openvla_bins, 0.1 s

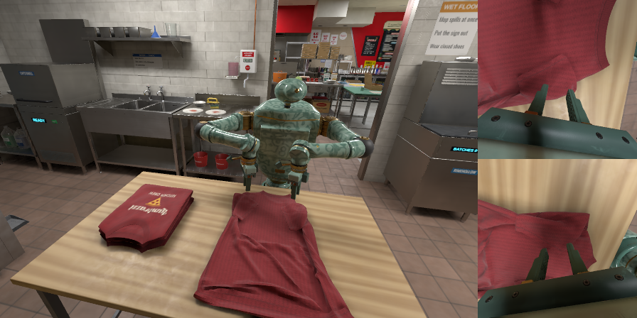R 37 127 1013, -4 91 40, -19 -40 89, 36. L 253 158 967, 0 92 40, 55 -33 76, 36. Base. Camera 1467, 2 -90 -43

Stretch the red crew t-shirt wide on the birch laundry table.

132 132 129 130 140 133 84 123 132 131 129 117 123 83 128 128 128
